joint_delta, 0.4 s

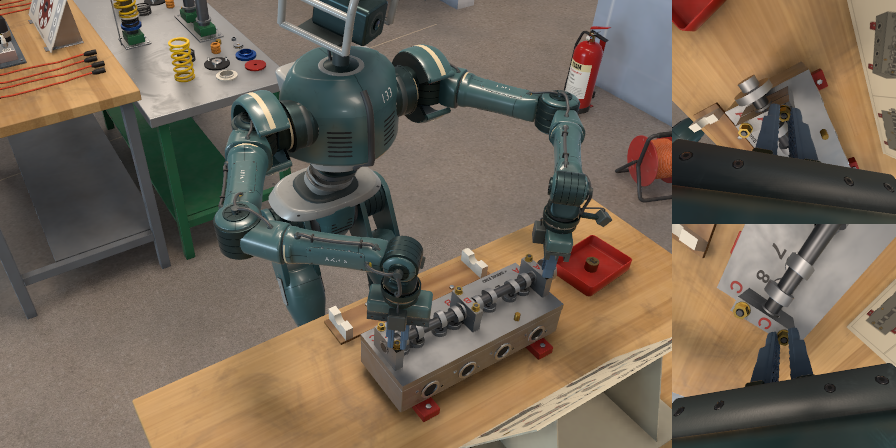R joints 89 33 -86 78 89 -93 -94, 547 -186 179, 0 0 -100, 66 75 0, 12. L joints 90 34 -87 78 90 -93 94, 546 190 178, 0 0 -100, 76 -65 0, 12. Torso joints 416. Base. Camera 1218 -688 1162, -67 37 -64, 50 87 -2

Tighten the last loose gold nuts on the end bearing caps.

R501500497500502503999488 L503501494502502504001488 B500500500
